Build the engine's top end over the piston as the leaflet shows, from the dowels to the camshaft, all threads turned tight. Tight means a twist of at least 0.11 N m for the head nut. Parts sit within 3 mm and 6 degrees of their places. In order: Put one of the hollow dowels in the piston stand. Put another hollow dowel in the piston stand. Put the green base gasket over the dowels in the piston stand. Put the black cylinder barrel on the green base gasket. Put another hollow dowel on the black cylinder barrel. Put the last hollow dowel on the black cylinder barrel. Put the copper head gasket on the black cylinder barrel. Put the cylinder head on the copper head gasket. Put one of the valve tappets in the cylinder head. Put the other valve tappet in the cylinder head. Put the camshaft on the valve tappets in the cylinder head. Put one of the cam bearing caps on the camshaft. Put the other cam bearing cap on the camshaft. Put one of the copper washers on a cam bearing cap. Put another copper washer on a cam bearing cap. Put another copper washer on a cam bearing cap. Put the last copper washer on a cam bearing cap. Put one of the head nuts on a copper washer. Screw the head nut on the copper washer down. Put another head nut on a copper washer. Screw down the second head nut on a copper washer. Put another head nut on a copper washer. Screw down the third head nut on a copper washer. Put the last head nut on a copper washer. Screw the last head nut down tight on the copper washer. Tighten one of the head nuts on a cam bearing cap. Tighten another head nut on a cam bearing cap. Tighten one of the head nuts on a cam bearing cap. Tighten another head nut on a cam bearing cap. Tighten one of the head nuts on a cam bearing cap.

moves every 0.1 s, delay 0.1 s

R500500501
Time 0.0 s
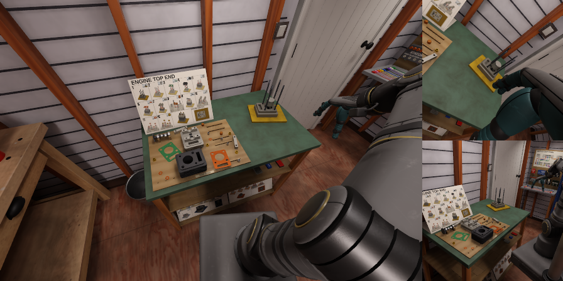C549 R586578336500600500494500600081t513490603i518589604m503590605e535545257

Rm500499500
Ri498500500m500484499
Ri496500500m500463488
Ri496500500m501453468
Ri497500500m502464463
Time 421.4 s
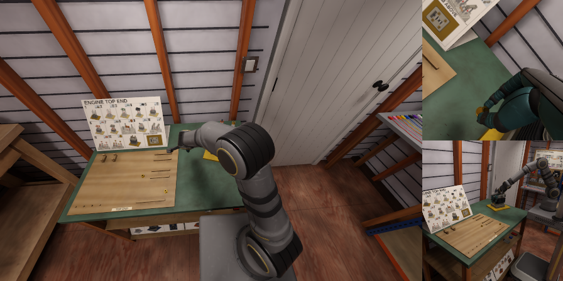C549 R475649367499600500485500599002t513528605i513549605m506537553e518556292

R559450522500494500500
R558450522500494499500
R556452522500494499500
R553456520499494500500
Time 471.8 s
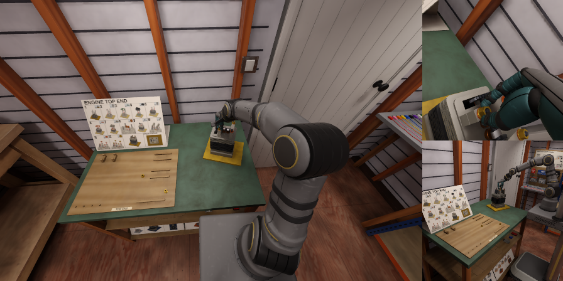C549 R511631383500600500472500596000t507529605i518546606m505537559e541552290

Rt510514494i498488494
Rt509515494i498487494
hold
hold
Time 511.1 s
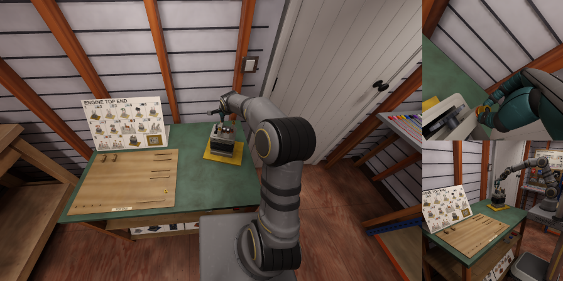C549 R515630397500600502498498600002t513529605i515549606m505538558e535557298

Rt503496500i498505500
Rt500497500i500503500
Rt494498500i505502500
Rt489502500i509498500
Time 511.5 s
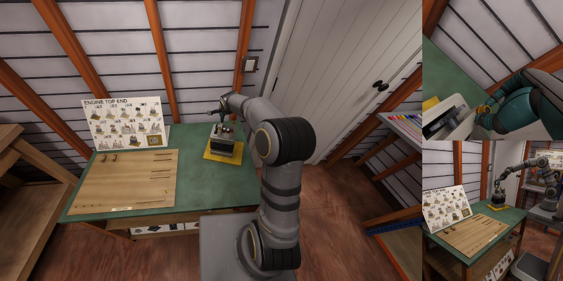C549 R515630397500600502498498600008t515525605i513553606m505538558e535557298

Rt488505500i510496500
Rt493506499i506494499
Rt501508499i501492499
Rt507510498i496490497
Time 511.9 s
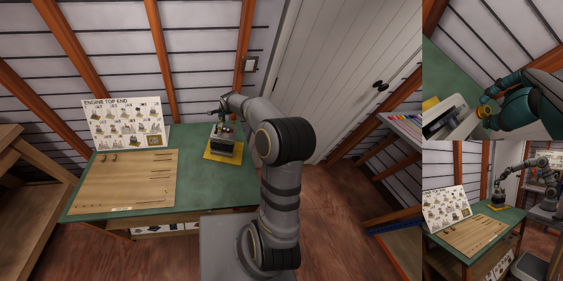C549 R515630397500600502498498600002t503529604i524549605m505538558e535557298

Rt509511498i495489497
Rt509507499i496493498
Rt509506499
Rt509507498i496494497
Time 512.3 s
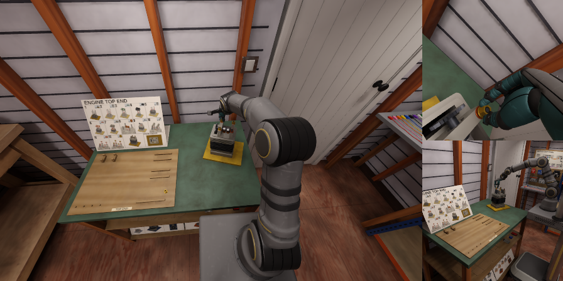C549 R515630397500600502498498600000t506532604i521545606m505538558e535557298

Rt509508497
Rt509509497i496492496
Rt510510496
Ri497491496
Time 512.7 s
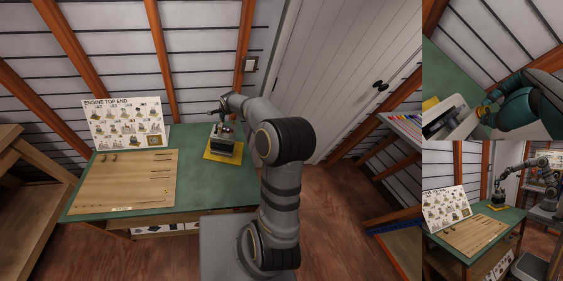C549 R515630397500600502498498600001t509529605i517548606m505538558e535557298

hold
hold
Rt503499500i499502500
Rt502496500i499504500
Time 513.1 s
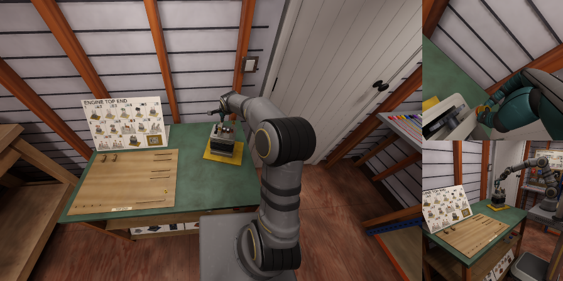C549 R515631397500600502498498600003t514529604i513549605m505538558e535557298

Rt501496500i499504500
Rt496497500i503503500
Rt491500500i508500500
Rt488503500i511497500
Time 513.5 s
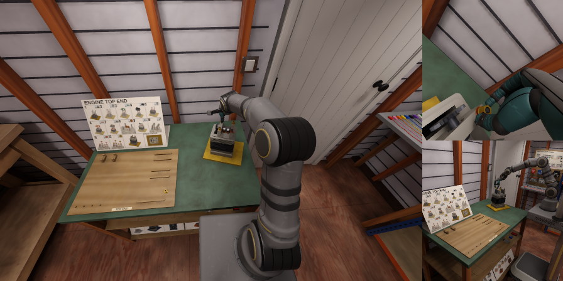C549 R515630397500600502498498600009t513525604i514554606m505538558e535557298

Rt491506500i508494500
Rt498507499i503493499
Rt505510499i497491498
Rt508511498i494489497
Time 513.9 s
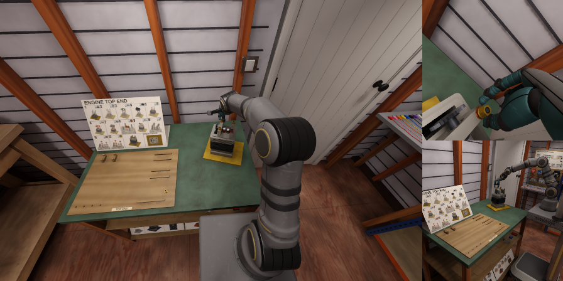C549 R515630397500600502498498600000t504530604i524547605m505538558e535557298

Rt509507499i495493498
hold
Rt509507498
Rt509508498
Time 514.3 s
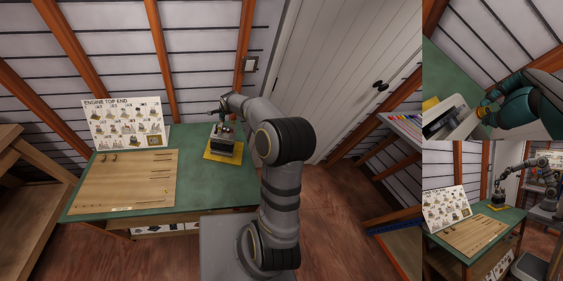C549 R515630397500600502498498600000t506530605i519546606m505538558e535557298

Rt509509497i497493497
Rt509510496i496492496
Rt509510496
Rt508511496i498490496
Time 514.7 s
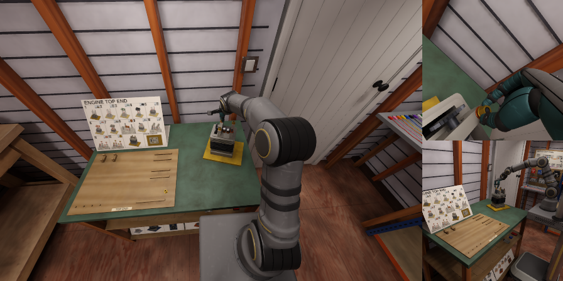C549 R515630397500600502498498600002t510529605i516549606m505538558e535557298

hold
Rt503500500i499501500
Rt503497500i499504500
Rt502496500i499504500
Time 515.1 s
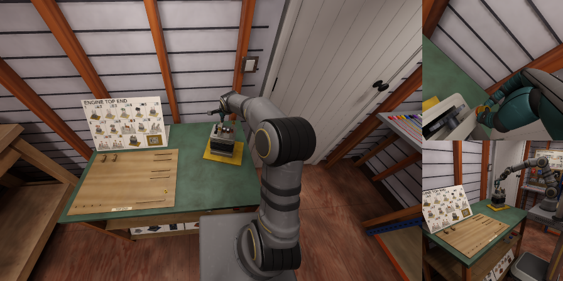C549 R515630397500600502498498600004t514528605i513551606m505538558e535557298

Rt499497500i501503500
Rt493499500i506501500
Rt489502500i510498500
Rt489505500i510495500
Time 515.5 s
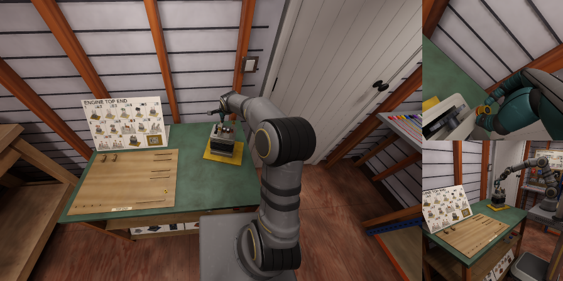C549 R515630397500600502498498600008t511525605i517553606m505538558e535557298

Rt494506499i505494499
Rt502509499i499492498
Rt507511498i495489497
Rt509510498i495490497
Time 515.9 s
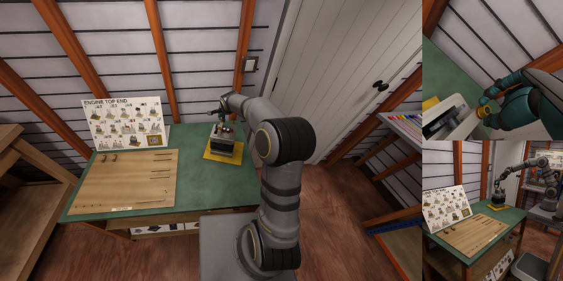C549 R515630397500600502498498600000t504531604i523546605m505538558e535557298

Rt509507499i496494498
hold
Rt510507498i497494497
Ri497493497
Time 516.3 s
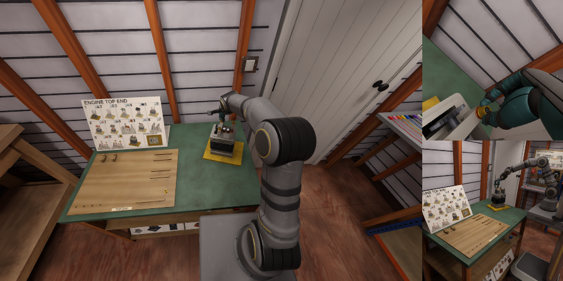C549 R515630397500600502498498600000t506531605i520546605m505538558e535557298

Rt509509497i496492497
Rt509510496
Ri497490496
hold
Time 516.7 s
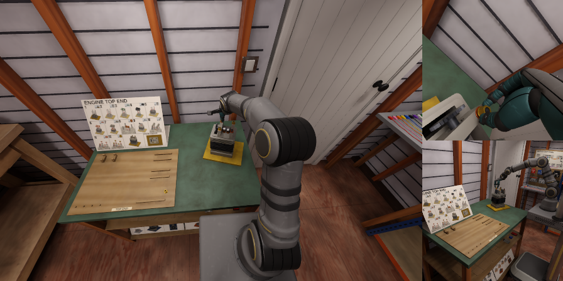C549 R515630397500600502498498600002t511529605i516549606m505538558e535557298

Rt506512496i500489496
Rt503498500i499502500
Rt503496500i500505500
Rt501496500
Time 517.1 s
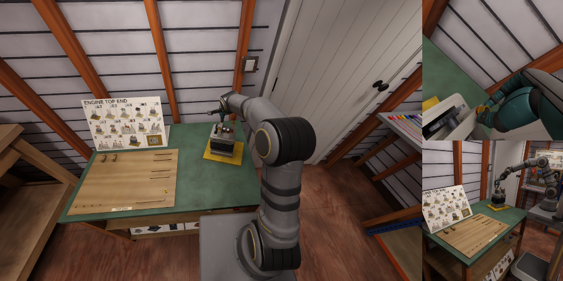C549 R515630397500600502498498600004t514528605i513551606m505538558e535557298

Rt495497500i504503500
R501500500t490501500i508499500
Rt488504500i511496500
Rt492506500i508494500
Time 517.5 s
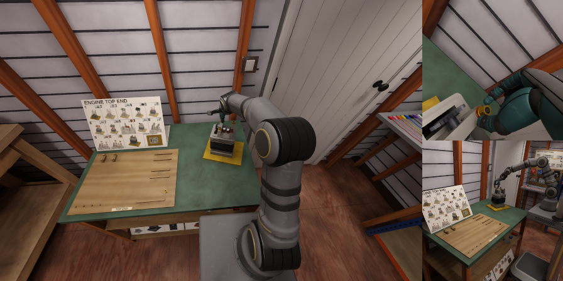C549 R515631397500600502498498600008t509525605i519553606m505538558e535557298

Rt499508499i502493499
Rt506510498i496490497
Rt509511498i494489497
Rt509507499i495493498
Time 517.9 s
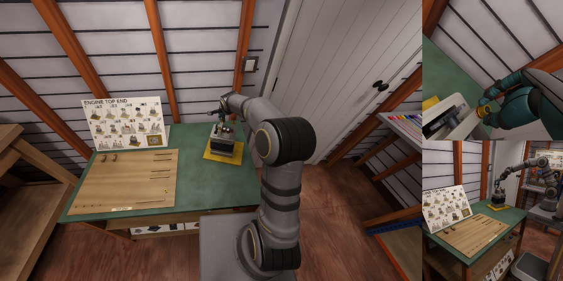C549 R515631397500600502498498600000t505532604i522545605m505538558e535557298

hold
Rt509507498
Rt509508497i497493496
Rt509509497
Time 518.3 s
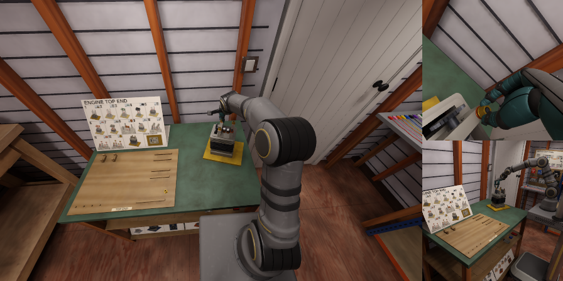C549 R515630397500600502498498600000t507530605i520547606m505538558e535557298

Rt509510496i496492496
Rt509510496
Rt508511496
hold
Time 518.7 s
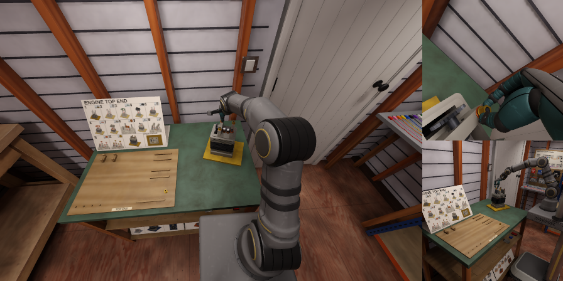C549 R515631397500600502498498600002t512529604i515549605m505538558e535557298

Rt503499500i498501500
Rt503496500i499504500
Rt502496500i499504500
Rt498497500i502503500
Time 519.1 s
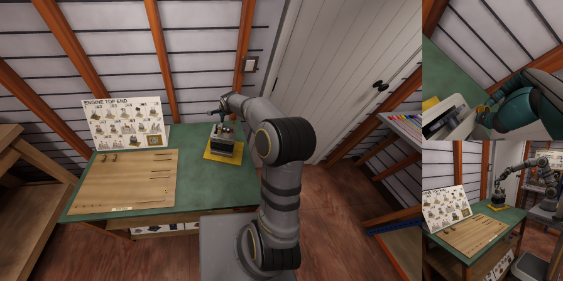C549 R515631397500600502498498600006t515527605i513552606m505538558e535557298

Rt492499500i507501500
Rt488503500i510497500
Rt489505500i509495500
Rt496507499i504494499
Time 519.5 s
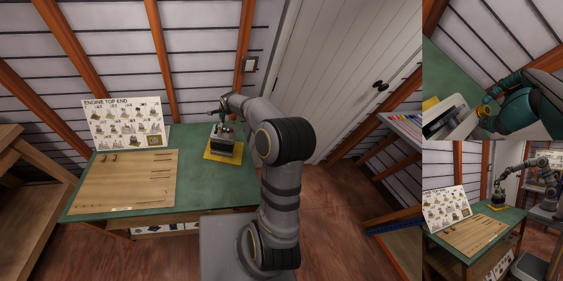C549 R515631397500600502498498600007t506526605i521552606m505538558e535557298

Rt503509499i498491498
Rt508511498i494489497
Rt510507499
Ri497494498
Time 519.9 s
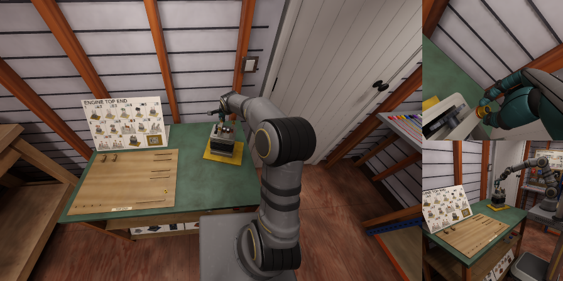C549 R515631397500600502498498600000t505532604i521546605m505538558e535557298

Ri497493498
Rt509508498i497493497
Rt509509497
Ri497491496
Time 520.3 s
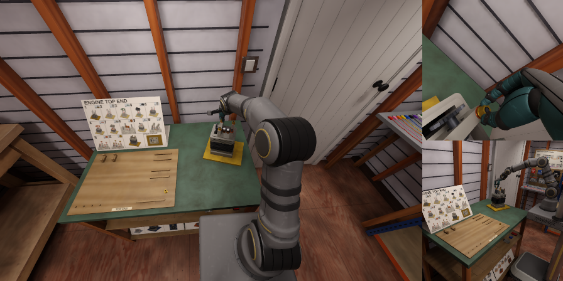C549 R515630397500600502498498600000t508530605i519547606m505538558e535557298

Rt508510496i496491496
Rt508511496i497490496
hold
Rt504500500i499500500
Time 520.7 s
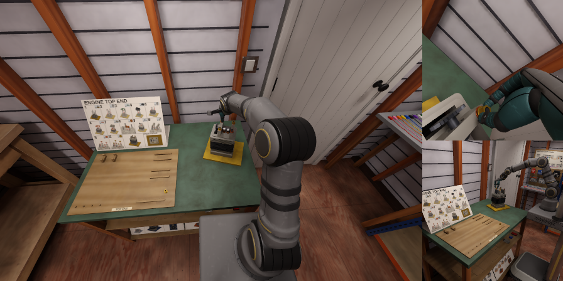C549 R515631397500600502498498600002t512529605i514549606m505538558e535557298

R500500500t503497500i499503500
Rt502496500i499504500
Rt499496499i500503499
Rt494498500i505502500
